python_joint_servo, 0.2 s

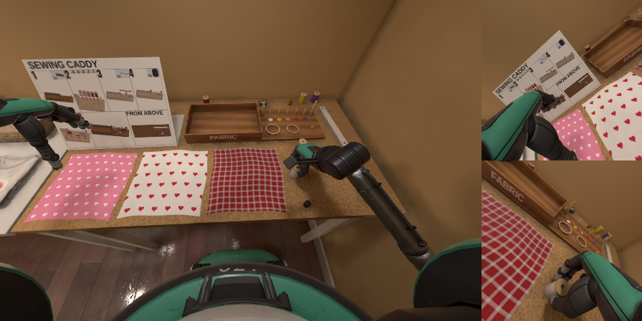R joints -2 37 -13 135 15 -81 33, 404 -204 840, 0 0 -100, 100 1 0, 24, tips 15 23 125, 24 63 126, 6 62 126, -10 40 66, -21 39 59. L joints -2 49 36 136 58 -99 16, 380 371 1020, 0 1 -100, -100 0 0, 96, tips 15 12 123, 21 -106 124, 4 -106 125, -13 -107 122, -28 -104 102. Torso joints 256. Base. Camera 125 -3 1297, 57 -2 -82, -4 -100 0
right.servo_j([-0.034, 0.639, -0.219, 2.360, 0.265, -1.414, 0.578])
right.gripper.move(0.024)
right.move_thumb(0.015, 0.023, 0.125)
right.move_index(0.024, 0.063, 0.126)
right.move_middle(0.006, 0.062, 0.126)
right.move_ring(-0.010, 0.040, 0.066)
right.move_little(-0.021, 0.039, 0.059)
left.servo_j([-0.031, 0.853, 0.626, 2.381, 1.020, -1.726, 0.284])
left.gripper.move(0.096)
left.move_thumb(0.015, 0.012, 0.123)
left.move_index(0.021, -0.106, 0.124)
left.move_middle(0.004, -0.106, 0.125)
left.move_ring(-0.013, -0.107, 0.122)
left.move_little(-0.028, -0.104, 0.102)
torso.move(0.256)
base.move(0.000, 0.000, 0.000)

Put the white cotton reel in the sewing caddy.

right.gripper.move(0.007)
right.move_thumb(0.017, 0.038, 0.122)
right.move_index(0.023, 0.055, 0.124)
right.move_middle(0.006, 0.059, 0.124)
right.move_ring(-0.010, 0.040, 0.063)
right.move_little(-0.021, 0.039, 0.056)
